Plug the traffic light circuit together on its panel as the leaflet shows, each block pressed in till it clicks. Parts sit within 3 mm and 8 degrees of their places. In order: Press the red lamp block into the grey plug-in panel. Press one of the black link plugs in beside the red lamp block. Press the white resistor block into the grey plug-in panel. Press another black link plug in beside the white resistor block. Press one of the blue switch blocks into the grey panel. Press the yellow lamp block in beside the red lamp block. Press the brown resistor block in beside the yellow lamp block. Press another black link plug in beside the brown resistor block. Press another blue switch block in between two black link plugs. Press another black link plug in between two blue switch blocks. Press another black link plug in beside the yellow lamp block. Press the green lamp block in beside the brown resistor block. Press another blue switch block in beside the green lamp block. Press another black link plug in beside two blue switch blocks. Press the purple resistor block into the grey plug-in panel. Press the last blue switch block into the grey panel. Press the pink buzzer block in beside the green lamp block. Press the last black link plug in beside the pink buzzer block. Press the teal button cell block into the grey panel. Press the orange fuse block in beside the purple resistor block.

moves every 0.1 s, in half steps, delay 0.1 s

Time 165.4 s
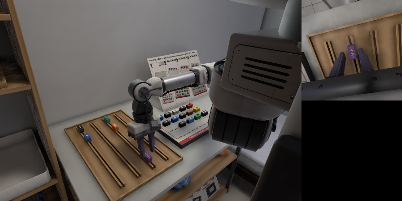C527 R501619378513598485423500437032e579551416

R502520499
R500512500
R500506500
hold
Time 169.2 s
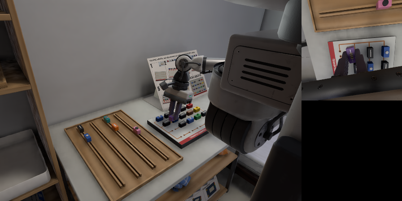C527 R526606419486598485429500571017e616543389

R513556524502518499500
R507546511
R502526501
R500510500500500500500
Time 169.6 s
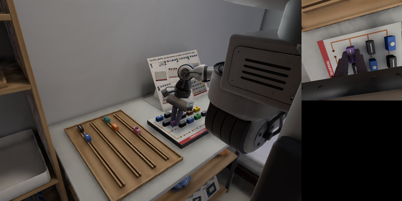C527 R528616423485598487437500578017e617548388

hold
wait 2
R500504500
R500508500
R499512498
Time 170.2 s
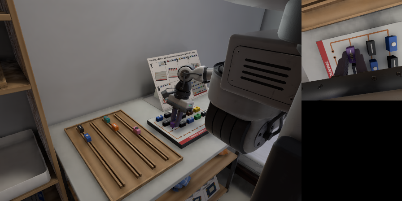C527 R528617423485598487437500578017e617548388

R499512498
R500512500
R500512500
R500512500
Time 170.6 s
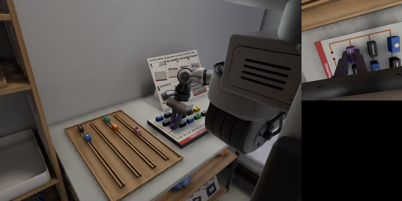C527 R528619423485598487437500578017e617550388

R500512500
R500512500
R500514500
R500510500
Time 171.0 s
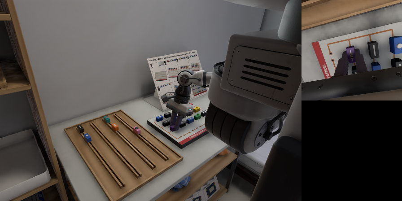C527 R528622423485598487437500578017e617551388

hold
hold
R500502500500500500500
hold
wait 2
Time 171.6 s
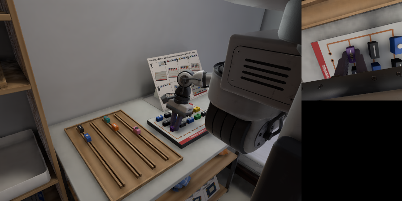C527 R528622423485598488437500578017e617551389

R500500500
hold
hold
hold
R500500500500500500515
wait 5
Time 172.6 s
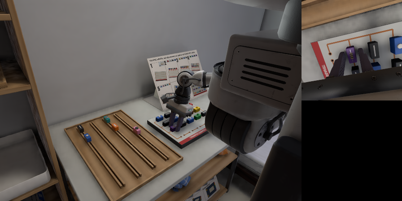C527 R528622423485598488437500578032e617551389

R500494500
R499474498498500501500
R493454498
R476438496500494500500
R456438491500484500500
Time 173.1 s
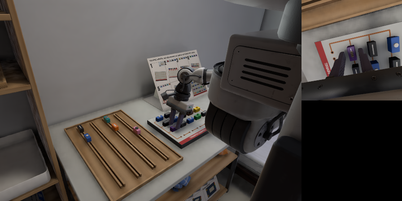C527 R528617423484598487437500578032e617548388

R438454486500472500500
R431476483500464500500
R429488484500462500500
R429494484498462501500
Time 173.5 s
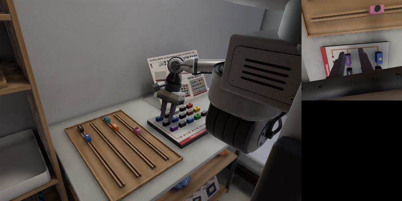C527 R517607420487598485425500566032e609544397

R429496484500460500500
R429496484500460500500
R430496486500460500500
R430498486500462500500
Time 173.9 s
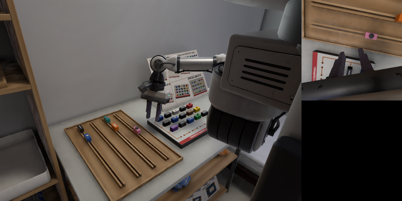C527 R502606417492598482409500542032e595544407

R429500484501462502500
R431500483500460500500
R431500483500460500500
R430502486500460500500
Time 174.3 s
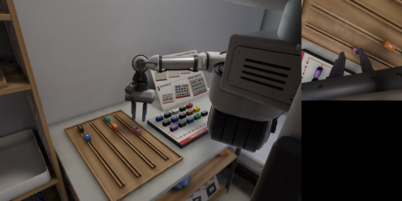C527 R488606414497598480401500515032e580545415

R430504486501462502500
R430504486501462502500
R430504486500462500500
R432506485500460500500
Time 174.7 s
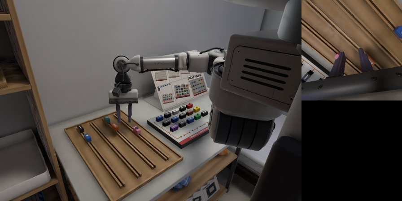C527 R473606411502598480401500487032e563546420

R432508485500460500500
R432510485500460500500
R430510488500462500500
R428512486501462502500
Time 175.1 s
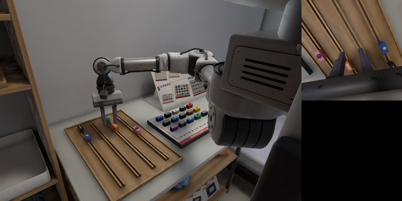C527 R459608408509598481408500460032e545547421

R419516485502466501500
R415522484502472501500
R432532485500484500500
R458536491
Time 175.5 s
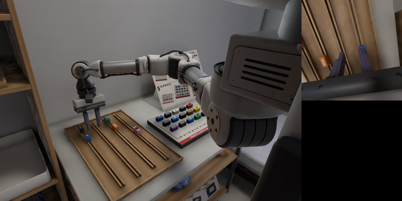C527 R443611405512598484421500439032e526549419

R482524496
hold
hold
R500502500
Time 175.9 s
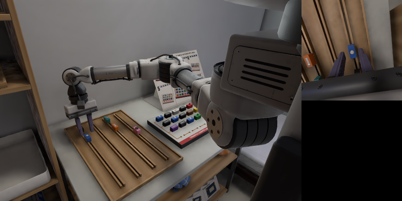C527 R437616403513598484422500437032e520552417

R500514500
R502526499500498500500
R502530499
R500526500
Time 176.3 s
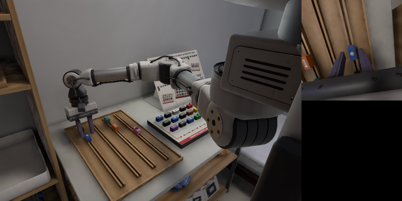C527 R437619403513598484423500436032e520553417

R500518500
R500510500
R500504500
hold
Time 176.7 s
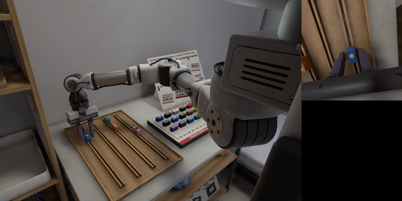C527 R437622403513598484423500436032e520555417

R500500500500500500468
hold
R500500500
hold
hold
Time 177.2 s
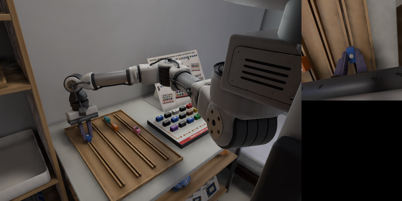C527 R437622403513598484423500436017e520555417

hold
R500496500
R500478500
R502454501
R514432505500502500500
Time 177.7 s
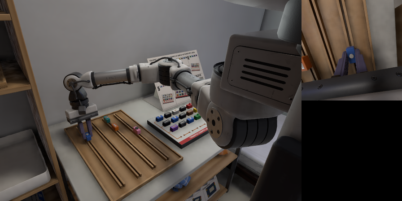C527 R437620403513598484423500436017e520554417

R530424511500506500500
R559438517500514500500
R583460525500524500500
R599478529500532500500
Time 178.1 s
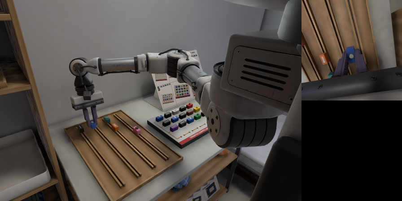C527 R444607405512598484420500440017e527547419

R606486531499536498500
R608490533498536499500
R610490532498538501500
R610490532500538500500
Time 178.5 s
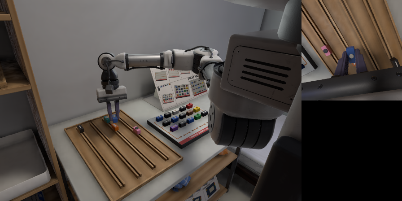C527 R468604412507598481407500464017e551545421

R610490532499538498500
R608492533499538498500
R609494535499538498500
R608494533500538500500
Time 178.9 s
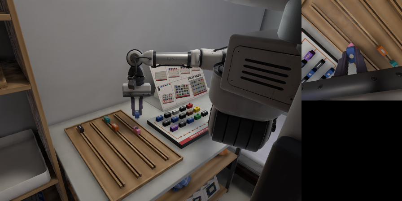C527 R490602419502598480400500491017e576543416

R608496533500536500500e602490449
R608498533500536500500
R611500534499538498500
R611502534499538498500
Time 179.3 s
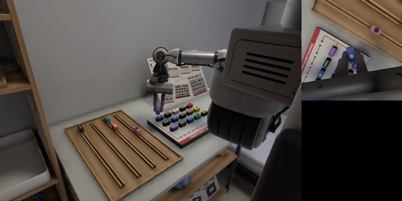C527 R513601426496598481401499517017e597542406

R609502535500538500500
R609504535500538500500
R609504535500538500500
R611506534499538498500
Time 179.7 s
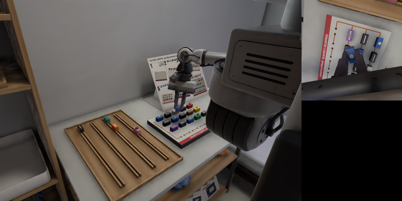C527 R535602433491598482410500543017e613542392

R610506532499538498500
R611506534499538498500
R609506535500536500500
R606512533500532500500
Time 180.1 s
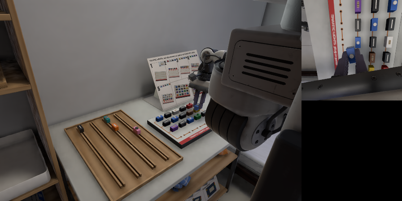C527 R558603440487598485425500566017e623543380

R600520531500526500500
R577540525499518498500
R552558515499510498500
R525558508
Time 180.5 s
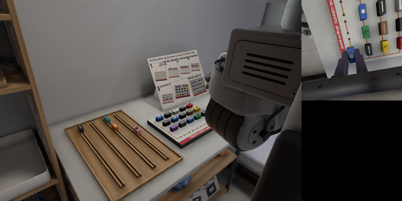C527 R576609446484598487437500578017e627545373

R509544504502500499500
R500524500
hold
hold
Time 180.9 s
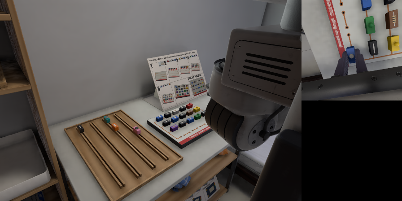C527 R579616446484598487437500578017e628550372

hold
R500500500
R501504502
R501510502
R500512500
R498512501
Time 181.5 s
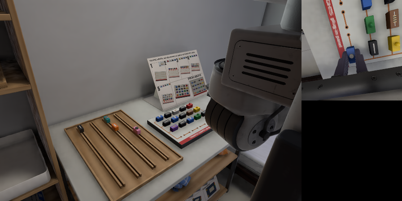C527 R579617446484598487438500578017e628550373

R500512500
R500512500
R500512500
R500512500
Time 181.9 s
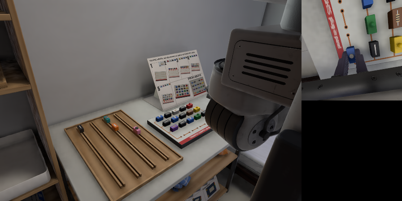C527 R579620446484598487438500578017e628552373

R500512500
R500510500
R500510500
hold
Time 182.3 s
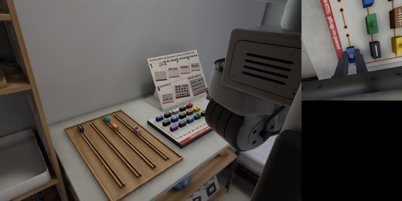C527 R578621446484598487438500578017e627553373

hold
R500502500
hold
hold
hold
R500500500
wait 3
R500500500500500500515
hold
hold
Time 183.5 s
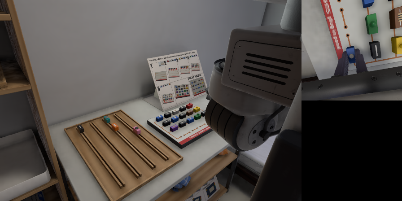C527 R578621446484598487438500578017e627552373

hold
hold
hold
R500498500
R500484500
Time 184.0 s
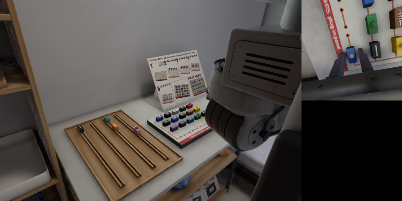C527 R578621446484598487438500578032e627552373

R498464499
R486446495500496500500
R469436492500492500500
R451446486500482500500
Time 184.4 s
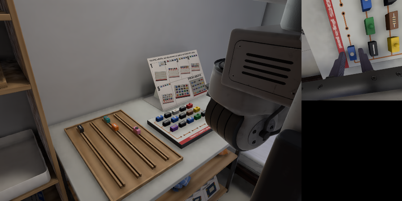C527 R577615446484598487437500577032e628549373

R438466479500470500500
R434484479500464500500
R432492479500464500500
R432496479500464500500
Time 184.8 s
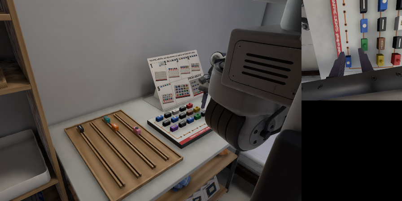C527 R566607442487598485424500565032e625545377

R434496479500462500500
R435496480500462500500
R435498480498464501500
R435498480498464501500
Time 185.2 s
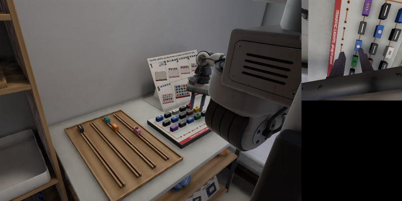C527 R552606438492598482409500542032e621544384

R434500479500462500500
R432500479501462502500
R435500480501464502500
R435502480500464500500
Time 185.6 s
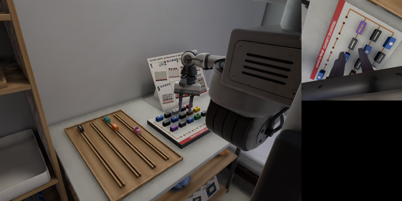C527 R539606434497598480401500517032e614544392

R435502480500464500500
R435504480500464500500
R435504480500462500500
R435506480500462500500
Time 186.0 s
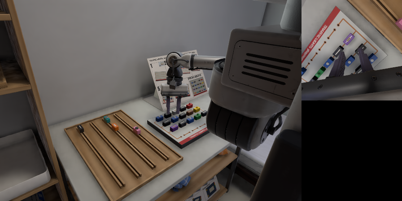C527 R525606430502598480400500491032e605544400

R435508480500464500500
R435508480500464500500
R435508480500464500500
R433510481501464502500
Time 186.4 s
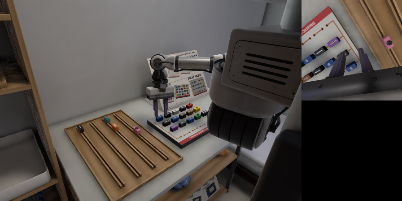C527 R512608426507598481406500465032e594545408

R433510481501464502500
R426514481500468500500
R419520476500474500500
R432530479500482500500
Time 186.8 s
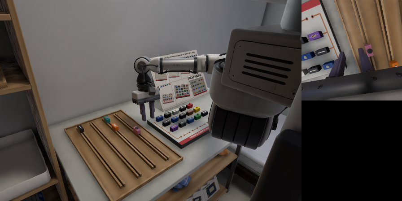C527 R497610422511598484418500443032e580546415

R455536487
R480526495
R493512498
hold
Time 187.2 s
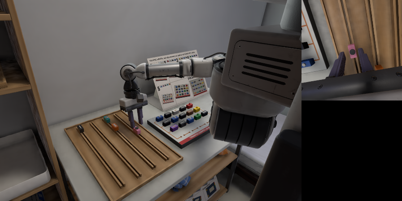C527 R487616419513598485423500436032e569550418

hold
R500512500
R500526500
R500532500
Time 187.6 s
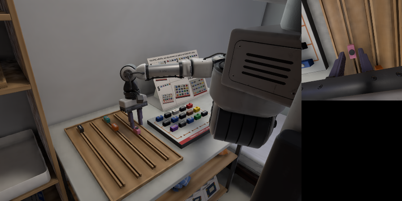C527 R487617419513598485423500437032e569550418

R500526500
R500518500
R500510500
hold
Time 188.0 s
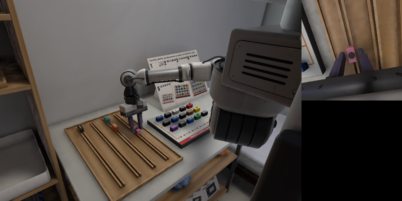C527 R487622419513598485423500437032e569553419

hold
R500500500500500500468
hold
hold
hold
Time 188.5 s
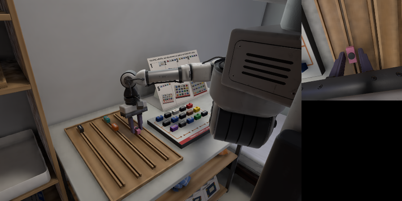C527 R487623419513598485423500437025e569553418

hold
hold
R500496500
R500478500
R502456499500502500500
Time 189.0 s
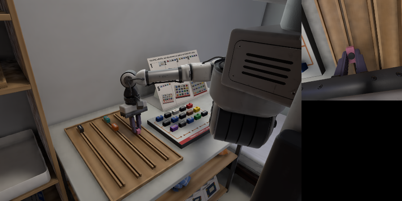C527 R487622419513598485423500437017e569553418

R513434503500508500500
R527424507500514500500
R544436511500524500500
R555456512498532501500
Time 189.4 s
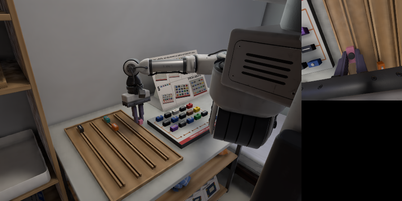C527 R491609420511598484418500442017e573547418

R562476514498538501500
R564486514500538500500
R564490514499538498500
R564490514499536498500e565500466
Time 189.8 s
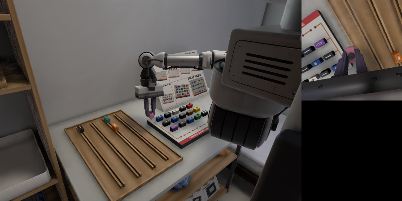C527 R503604422506598482406500465017e586543412

R566492515500536500500
R566494515500538500500
R564492516500538500500
R564494516500538500500
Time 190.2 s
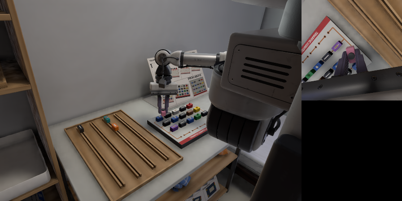C527 R517603425501598480400500492017e599543405

R566496515500536500500
R566498515498536499500
R564498516499538498500
R564500516500538500500
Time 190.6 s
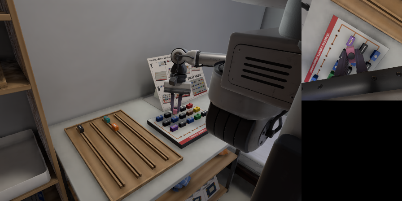C527 R530602428496598480402500518017e610543396

R566500515500536500500
R566502515500536500500
R564504516500538500500
R565504518500538500500
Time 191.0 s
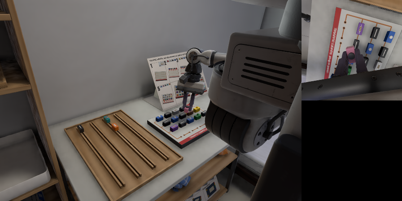C527 R542602431492598482408500540017e619543386

R567504517500538500500
R567506517499536498500
R566514515499536498500
R564522516500536500500
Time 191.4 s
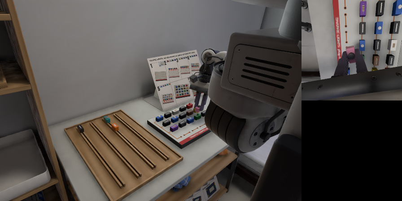C527 R557603435487598485424500565017e625543377

R556542514500528500500
R542558511502518499500
R522558506
R509542502
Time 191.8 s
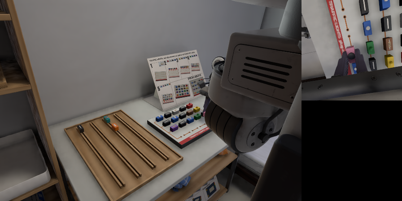C527 R568612438484598488437500578017e628547371

R502522499
hold
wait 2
R498502501
R499506502
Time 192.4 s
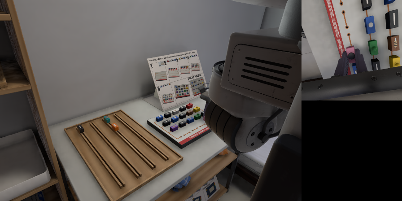C527 R568616438485598488437500578017e629550370

R501510502
R501512502
R500512500
R500512500
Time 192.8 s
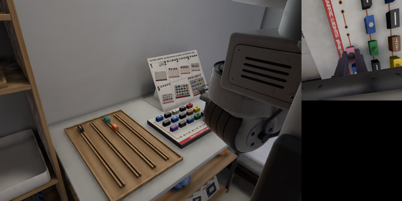C527 R568618438485598488437500578017e629551371

R500512500
R500512500
R500512500
R500512500
